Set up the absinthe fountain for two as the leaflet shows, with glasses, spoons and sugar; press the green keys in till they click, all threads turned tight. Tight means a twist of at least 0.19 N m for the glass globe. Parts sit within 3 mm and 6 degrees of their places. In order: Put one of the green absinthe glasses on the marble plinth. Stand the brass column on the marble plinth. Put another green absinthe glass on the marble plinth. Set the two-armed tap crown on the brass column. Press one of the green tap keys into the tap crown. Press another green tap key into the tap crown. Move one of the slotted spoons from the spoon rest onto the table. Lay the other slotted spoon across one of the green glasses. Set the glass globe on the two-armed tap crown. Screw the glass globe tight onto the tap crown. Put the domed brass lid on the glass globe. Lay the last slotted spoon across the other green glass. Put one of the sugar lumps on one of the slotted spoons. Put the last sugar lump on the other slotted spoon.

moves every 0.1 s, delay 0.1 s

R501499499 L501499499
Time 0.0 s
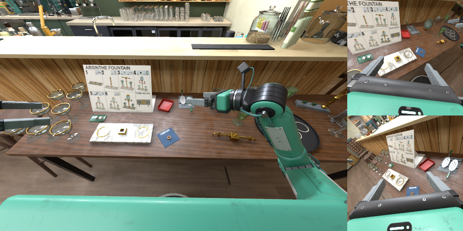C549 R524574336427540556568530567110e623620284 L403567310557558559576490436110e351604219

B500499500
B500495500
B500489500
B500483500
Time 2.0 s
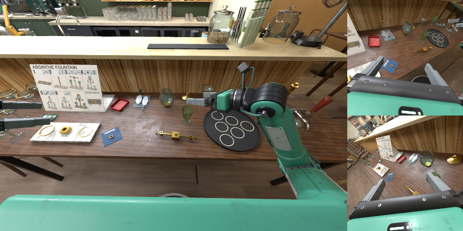C549 R525574337428540556568530567110e619620284 L403567310557558559576490436110e347604219

B500427500
B500425500
B500427500
B500427500
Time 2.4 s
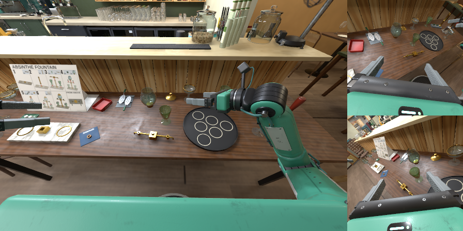C549 R525574336428540556568530567110e619620284 L403567310557558559576490436110e347604219

B500428500
B499429500
B499431500
B500433500
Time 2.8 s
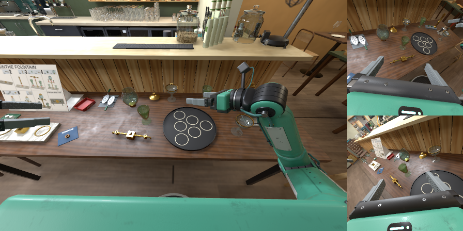C549 R524574336427540556568530567110e619620284 L403567310557558559576490436110e347604219

B500436500
B500440500
B500441500
B500446500
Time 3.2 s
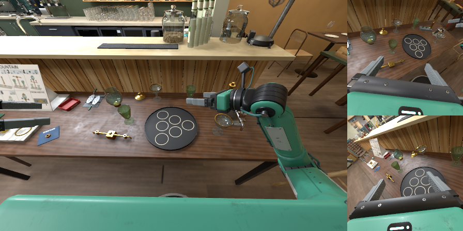C549 R524574337427540556568530567110e620620284 L403567310557558559576490436110e348604219

B500449499
B500454499
B500459500
B500463500
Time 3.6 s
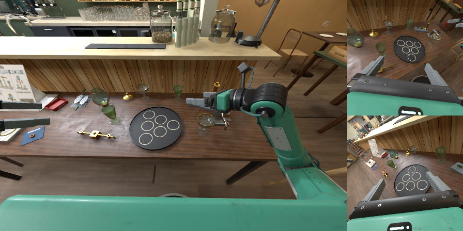C549 R524574336427540556568530567110e620620284 L403567310557558559576490436110e348604219

B500468500
B500473500
B500478500
B500483500
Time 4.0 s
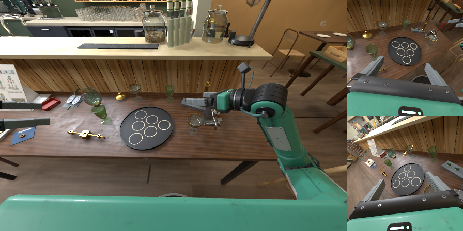C549 R524574336427540556568530567110e621620284 L403567310557558559576490436110e349604219

B500488500
B500494500
hold
hold
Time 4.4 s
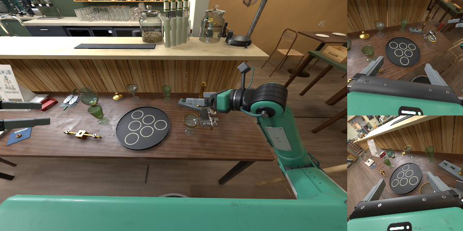C549 R524574336427540556568530567110e622620284 L403567310557558559576490436110e350604219

R506505508500498498460 L506509505501500499490
R515512518500496496460 L514519511503501499500
R523515528501495495460 L522527517504501498500
R526513534502494495475 L526531521504501497500
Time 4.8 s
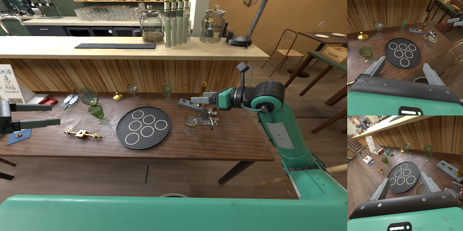C549 R528577342427543553567527570072e626620282 L407573313558555560575491435100e352606218

R527511538502494494500 L528532523504502498500
R527508540502494494500 L530529525505502498500
R526507541502493495500 L531525527505502498500
R526507542503493495500 L532522529504502498500e489487519
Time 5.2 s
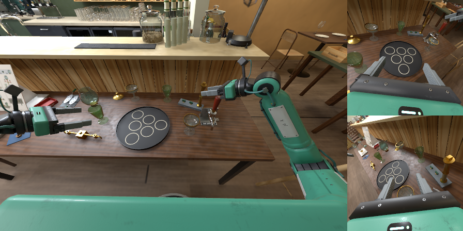C549 R540582359426548547561519576058e630615281 L420586324562549561573492432100e354609218

R525509542504493495500 L534518531504502498500
R523511541504493496500 L534514531504502498500
R520515538504493496500 L533510531503502499500
R516519533505494496500 L530508530502502500500
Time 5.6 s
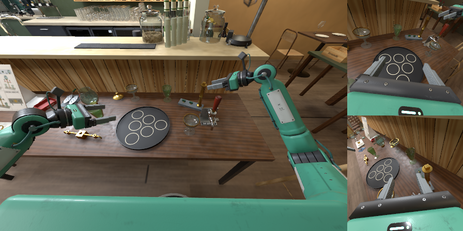C549 R551587378424551541553512584058e629612287 L434594338566544561570493429100e348602229

R512524529505494497500e486504510 L529507530502502500500e513519548
R509531527505493497500 L531506534502502499500e528542552
R506533522505494498500 L533506537501502500500e533539555
R504531515504496498500 L533506539501503501500
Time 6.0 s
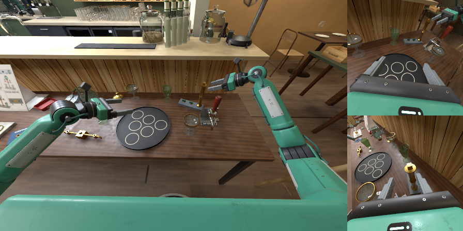C549 R556599391423552537544503590058e623613291 L448598352568542560568494427100e353607250

R501520507503497499500 L531505539501503501500
R500508501 L529506540501502501500
L527507540500502502500
L526509541500502502500
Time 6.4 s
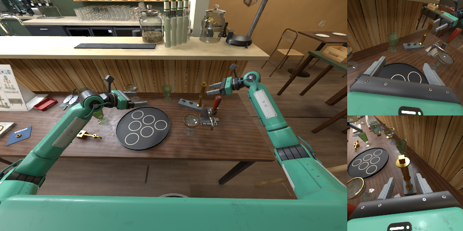C549 R556607394422551535541500591058e620615291 L461601369570543558565496424100e367618271

L523510542500502502500
L521512541499502503500
L519513541499501503500
L518515542499501503500
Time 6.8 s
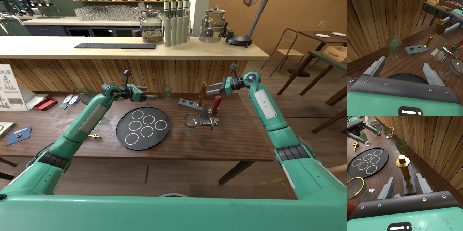C549 R556607394422551535541500591058e620615291 L472606388570546554562498422100e381620288

L516516542499502503500
L515517541499502502500
L513517537499501502500
L509515531500500502500
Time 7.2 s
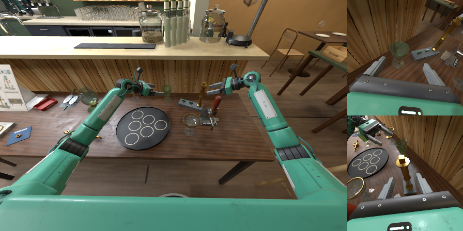C549 R556607394422551536541500591058e620615291 L479614406570550551560499420100e394618300

L504509519500500502500
L500503507
hold
hold
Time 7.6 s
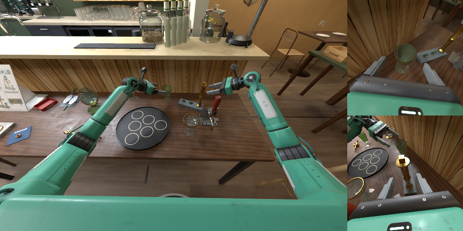C549 R556607393422551535541500591058e620615291 L482618413569552551559500419100e401616306

hold
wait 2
R500498499 L499498499
hold
R500498498
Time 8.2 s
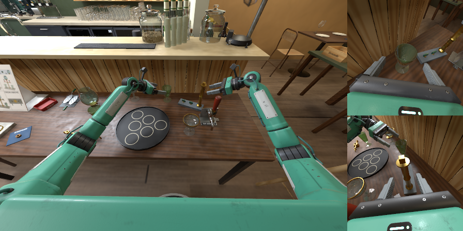C549 R556606393422551535541500591058e620615291 L481618413569552551559500420100e401616306

hold
hold
R494502502 L506502503
R488506505 L512506507
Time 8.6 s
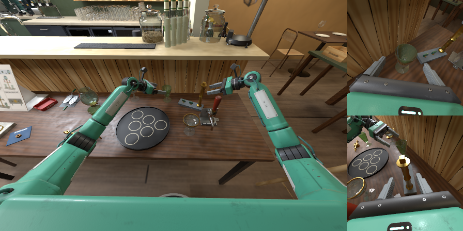C549 R556606393422551536541500591058e621615291 L481618413569552551560500420100e401616306

R484509507499501500500 L516510510
R483509508 L517511511
R483509507 L517511511
R484509506 L515510510
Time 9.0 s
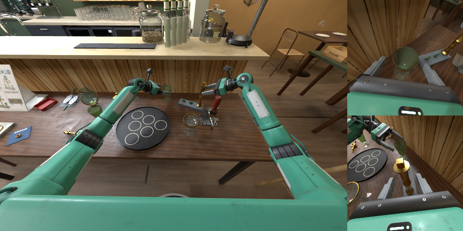C549 R549611397422552536542501591058e616616293 L489622418569551551559500419100e407616309

R487507504 L512508508
R490505503 L510506506
R494502501 L505503503
L501500500
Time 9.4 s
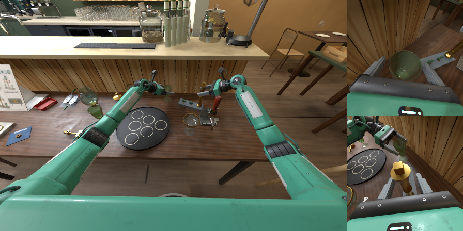C549 R544614399422552535542501591058e612617295 L494626422569552551559500419100e414615312

hold
R500498499
hold
R500499499500500500460 L499499499500500500460
R500499499500500500460 L499499499500500500460
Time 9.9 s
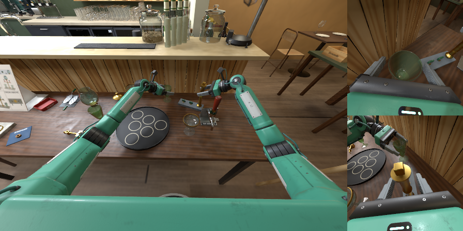C549 R544614399422552536542501591058e612617296 L494626422569552551559500420100e414615312

R500499499501500500460 L500498499500500500460
R500498499501500500469 L500498499500500500460
L500498499500500500490
L499498499500500500490
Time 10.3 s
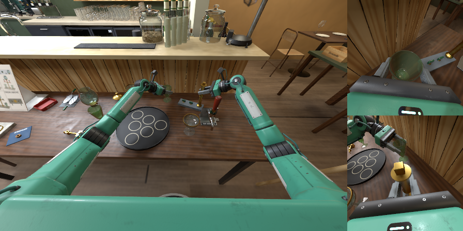C549 R544614399422551536542500591021e612617295 L494626422569552551559500420070e414615312

L499498499501500500490
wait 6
L500498498
hold
hold
hold
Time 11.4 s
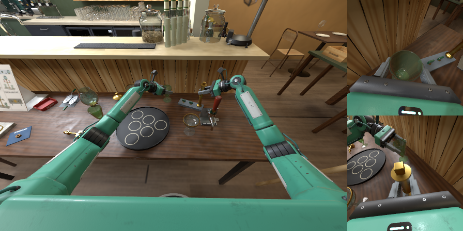C549 R544614399422551536542500591021e612617295 L494626422569552551559500420070e414615312

R499490498 L499490499
R499481498 L498481498
R499472498 L493472495e497494504
R499467496 L488466493
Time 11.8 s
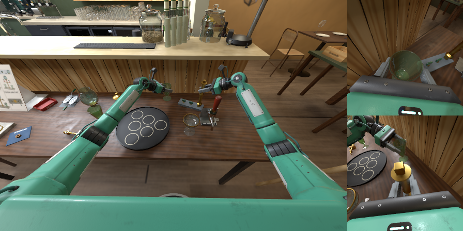C549 R544609399422551536542500591021e613616296 L493621421569552551559500420070e413614312

R497460492 L484462490
R495454488500501500500e501486510 L480458488500500499500
R493452484e500486510 L477458487
R492452482 L477458487
